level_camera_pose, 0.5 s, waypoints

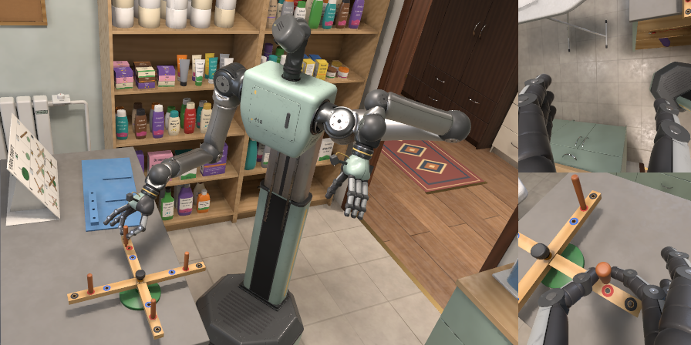R -304 1152 1236, -38 71 -59, -85 -1 53, 11, tips 0 -15 145, 23 77 145, 0 13 146, -23 82 144. L 356 801 1079, -21 91 -36, -30 29 91, 126, tips 0 76 145, 23 -74 147, 0 -74 147, -23 -74 147. Base. Camera 2151, 8 56 83, 99 -14 0
R424788559462571441415499553011t500500500i500500500m500500500r500500500 L589700520479591464470529591126t500500500i500500500m500500500r500500500 B500500500

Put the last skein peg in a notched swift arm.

R426791563461571441415498553000t500507497m500489496
